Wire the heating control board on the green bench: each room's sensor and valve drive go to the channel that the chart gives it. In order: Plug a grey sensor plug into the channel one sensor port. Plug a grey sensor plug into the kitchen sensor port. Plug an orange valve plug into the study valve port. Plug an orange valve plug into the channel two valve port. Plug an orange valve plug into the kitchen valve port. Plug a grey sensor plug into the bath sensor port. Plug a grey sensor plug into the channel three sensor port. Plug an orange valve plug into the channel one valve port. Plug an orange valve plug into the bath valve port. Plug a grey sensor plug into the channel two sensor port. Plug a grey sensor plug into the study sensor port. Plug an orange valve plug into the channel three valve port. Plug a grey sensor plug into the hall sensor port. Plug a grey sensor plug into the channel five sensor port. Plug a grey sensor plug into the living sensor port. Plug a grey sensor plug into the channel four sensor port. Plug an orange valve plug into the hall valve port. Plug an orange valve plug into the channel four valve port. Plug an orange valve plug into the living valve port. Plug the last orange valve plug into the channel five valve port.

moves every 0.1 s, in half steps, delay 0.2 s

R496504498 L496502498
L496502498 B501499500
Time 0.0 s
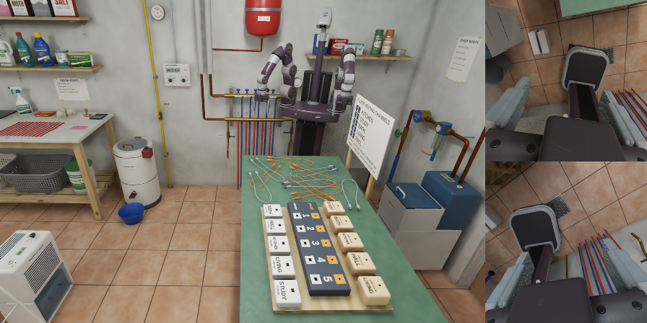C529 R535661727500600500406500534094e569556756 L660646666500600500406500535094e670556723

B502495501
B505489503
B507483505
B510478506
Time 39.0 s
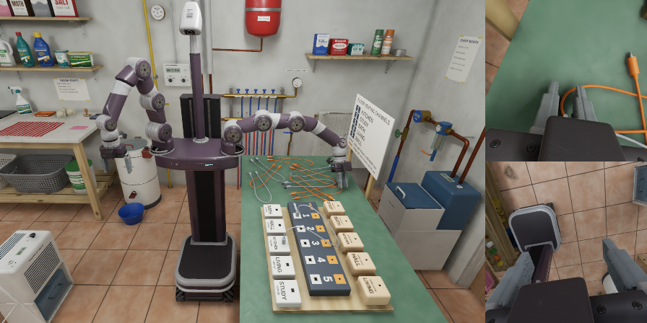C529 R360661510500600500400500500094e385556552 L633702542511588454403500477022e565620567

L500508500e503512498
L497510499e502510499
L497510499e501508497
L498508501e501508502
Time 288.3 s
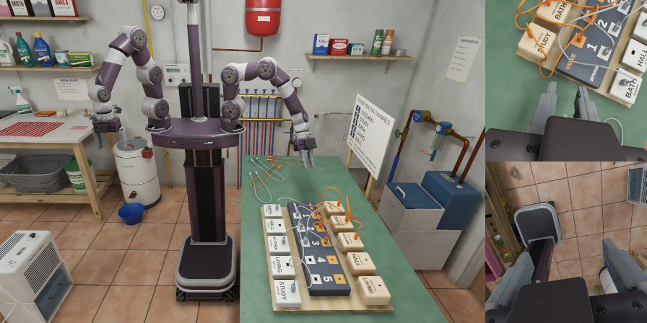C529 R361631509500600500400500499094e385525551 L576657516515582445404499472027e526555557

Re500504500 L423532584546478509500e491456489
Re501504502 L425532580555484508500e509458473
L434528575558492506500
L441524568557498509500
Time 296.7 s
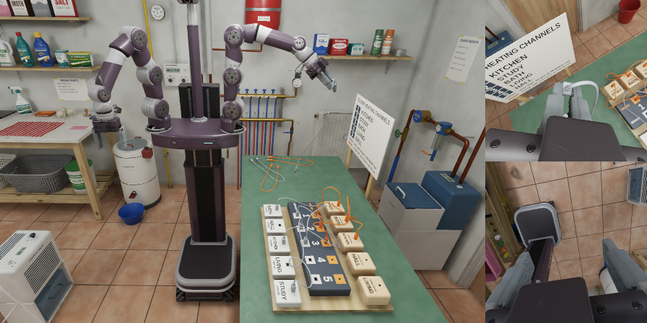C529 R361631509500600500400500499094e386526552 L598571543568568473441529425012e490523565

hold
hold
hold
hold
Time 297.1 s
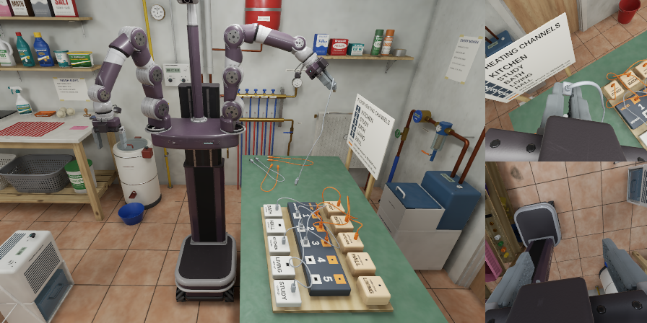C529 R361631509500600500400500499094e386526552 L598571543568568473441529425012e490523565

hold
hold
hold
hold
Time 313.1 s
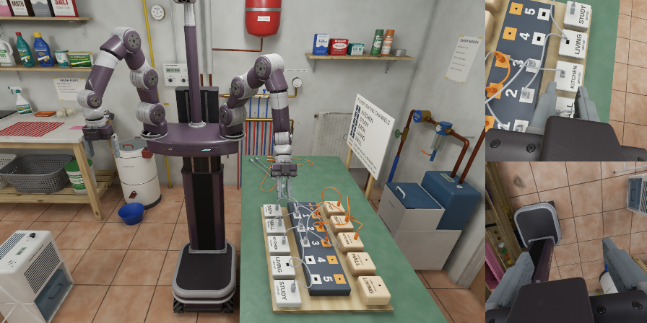C529 R361631490500600500400500499094e385526532 L539656454501579439400500499027e523545507

B549500499
B538500499
B525500500
B512500500
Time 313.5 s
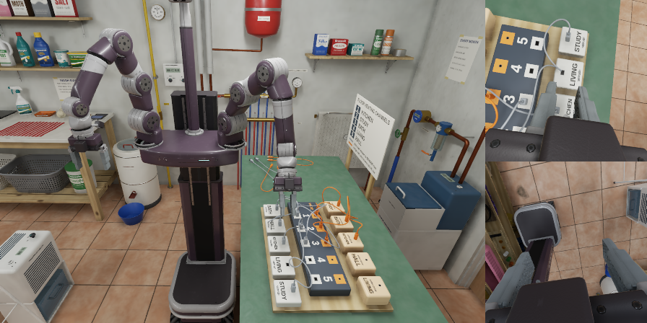C529 R361631464500600500400500499094e386526510 L539656428501580439400500500027e524545484

hold
hold
hold
hold
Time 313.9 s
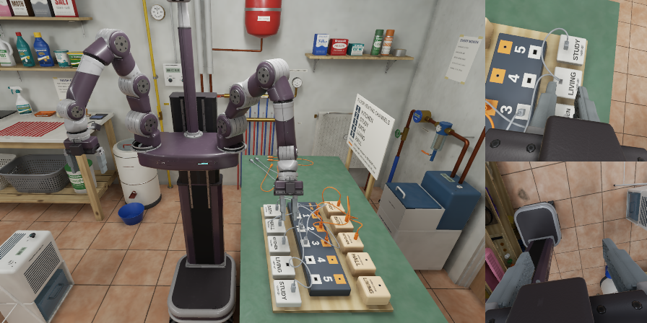C529 R361631460500600500400500499094e386525504 L539656424501579439400500500027e524545478

hold
hold
hold
hold
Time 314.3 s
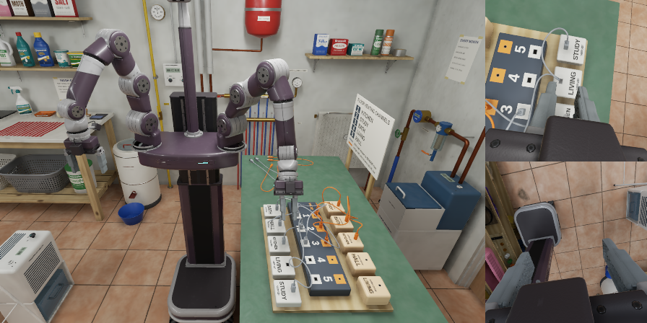C529 R361631460500600500400500499094e386526503 L539656424501579439400500500027e524545477

L536506508499494487500
L577518513498486471500
L606522530503480460500
L621518549513478454500
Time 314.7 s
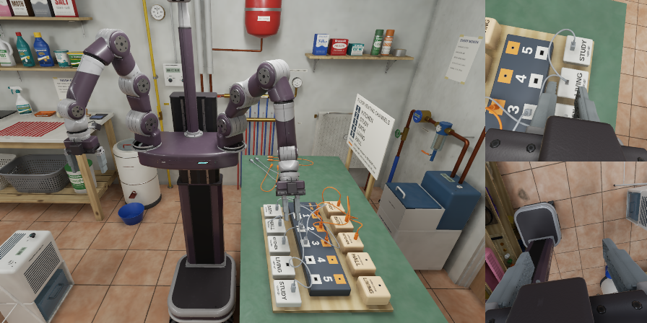C529 R361631460500600500400500499094e386526503 L544657425507579439400507497027e524546477

L622510574524476452500
L612502595532476454500
L594498611543476459500
L577496622549476465500
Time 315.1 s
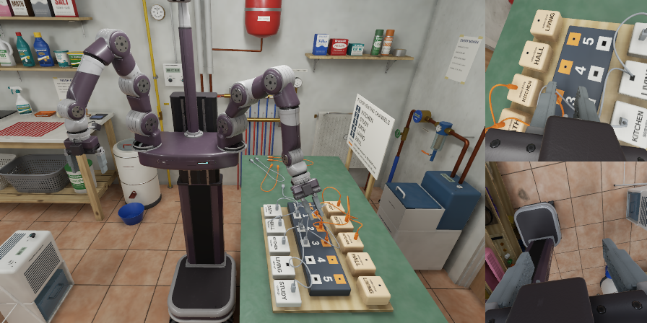C529 R361631460500600500400500499094e386526503 L569661436540577450409538485027e529550479

L556500630555478475500
L539500634559478482500
L521500635562478489500
L506498638562480497500
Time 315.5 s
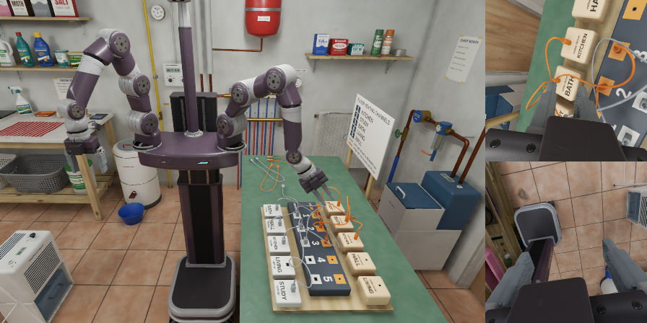C529 R361631460500600500400500499094e386526503 L584661461562577485422562491027e531550482

L490498634561480504500
L477498633560480509500
L461498626558480518500
L451498621557480523500
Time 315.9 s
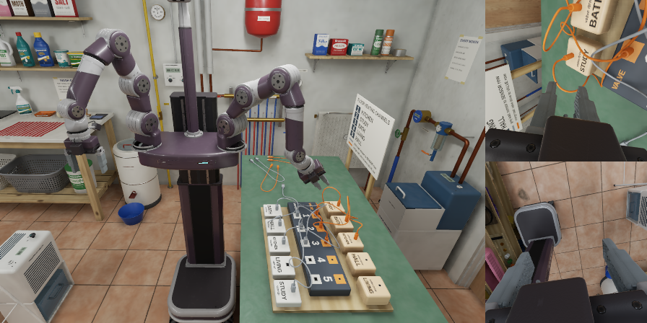C529 R361631460500600500400500499094e386526503 L585660488562574526422562508027e535550483

L438498612555480527500
L430504603551480532500
L422524594547480537500
L419546586543480539500
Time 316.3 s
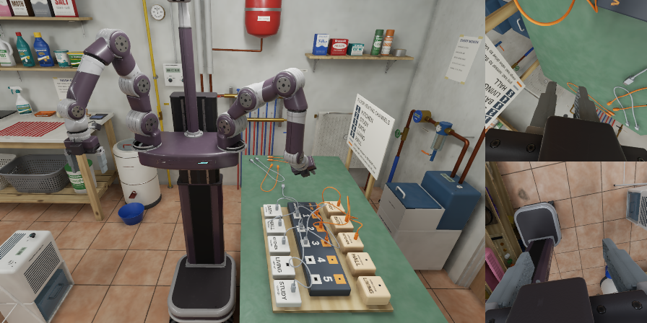C529 R361631460500600500400500499094e386526503 L577660510548567557413546518027e539553483

L422572571536480539500
L429592556529482534500
L448602545519486526500
L466600536511490517500
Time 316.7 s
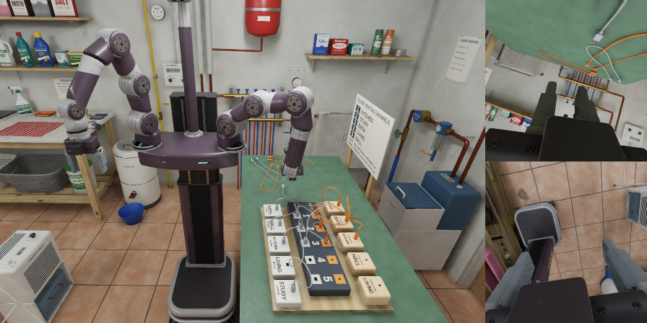C529 R361631460500600500400500499094e386526503 L559672529518554582402512514027e549569480

L481588526505496508500
L491570520
L497538511
L498512504497500499500
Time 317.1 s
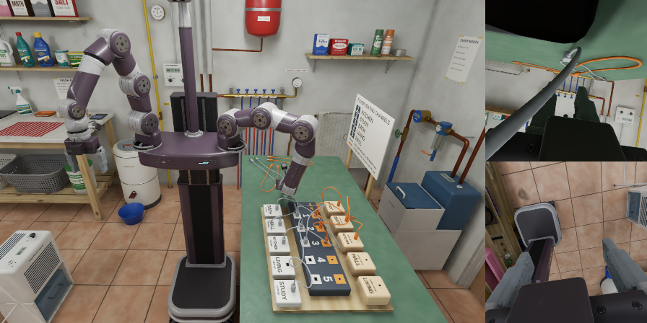C529 R361631460500600500400500499094e386526503 L553692536507548587400500508027e557594480

hold
hold
L500498500
hold
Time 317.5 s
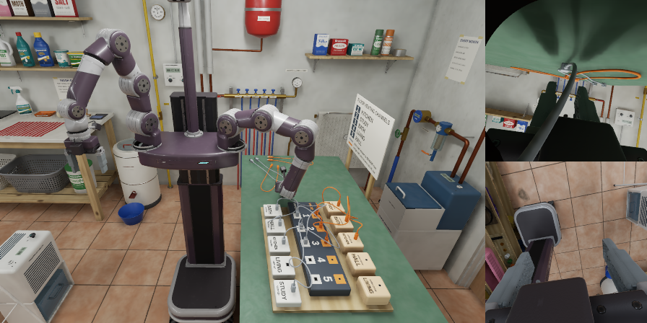C529 R361631460500600500400500499094e386526503 L553696537507549587400500508027e558600481

L502502511500502500500
L504508528500506500500
L505512542500508500500
L504512545500506500500
L504512540500506500500
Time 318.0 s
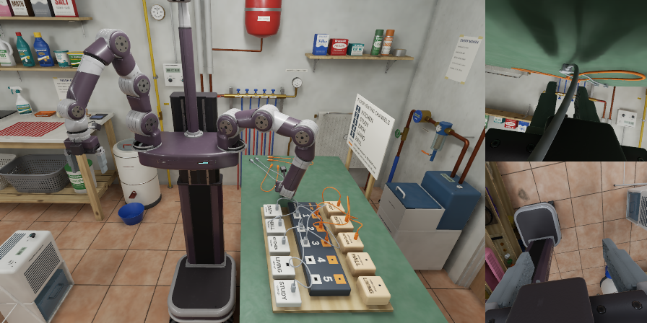C529 R361631460500600500400500499094e386526503 L554697539509549587401500510027e559601484

L504514528502506499500
L502516518
L500516512
L500514507
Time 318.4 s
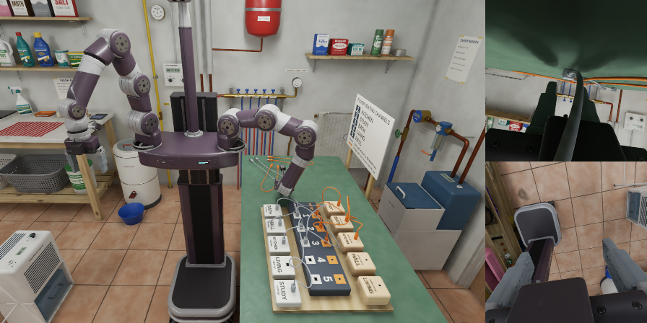C529 R361631460500600500400500499094e386526503 L555700547512549587401500514027e562605492

L499512506
L499508503499502498493
hold
L498498501
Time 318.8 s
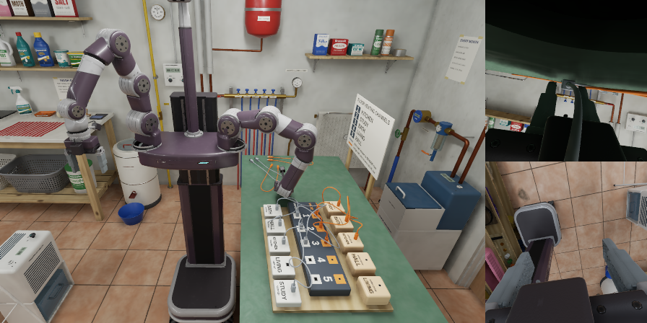C529 R361631460500600500400500499094e386526503 L555703549513548587401500515027e562608494

hold
L498498501500500500480
hold
hold
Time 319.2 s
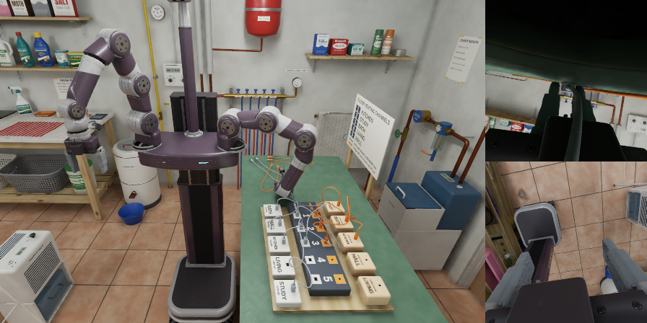C529 R361631460500600500400500499094e386526503 L555704549514548586401500515020e562609494

hold
L499480498
L500444496
L498416494497498495500
L498402494491494486500
